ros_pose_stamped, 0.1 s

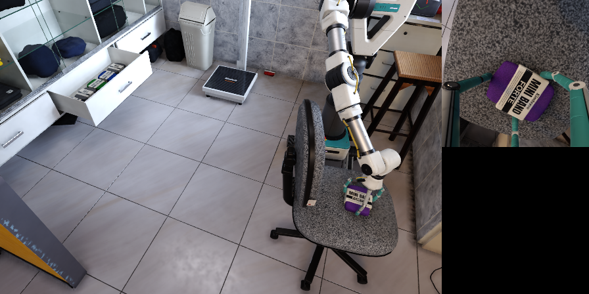R 611 42 526, 0 0 -100, -97 22 0, 126, tips 0 -66 200, 62 35 199, -61 35 199. Base. Camera 1411 -461 1650, -67 -12 -73, -17 99 0
pose: {position: {x: 0.6110, y: 0.0417, z: 0.5258}, orientation: {x: 0.623, y: -0.782, z: 0.001, w: 0.002}}
gripper: {position: 0.1259}
thumb: {thumb_x: 0.0000, thumb_y: -0.0664, thumb_z: 0.1997}
index: {index_x: 0.0621, index_y: 0.0347, index_z: 0.1993}
middle: {middle_x: -0.0613, middle_y: 0.0348, middle_z: 0.1994}
base: {forward: 0.0000, left: 0.0000, turn_left: 0.000}

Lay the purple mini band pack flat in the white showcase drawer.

pose: {position: {x: 0.6111, y: 0.0412, z: 0.5200}, orientation: {x: 0.623, y: -0.782, z: 0.004, w: -0.001}}
gripper: {position: 0.1222}
thumb: {thumb_x: 0.0000, thumb_y: -0.0608, thumb_z: 0.1997}
index: {index_x: 0.0606, index_y: 0.0350, index_z: 0.1999}
middle: {middle_x: -0.0607, middle_y: 0.0346, middle_z: 0.2001}
base: {forward: 0.0000, left: 0.0001, turn_left: 0.000}
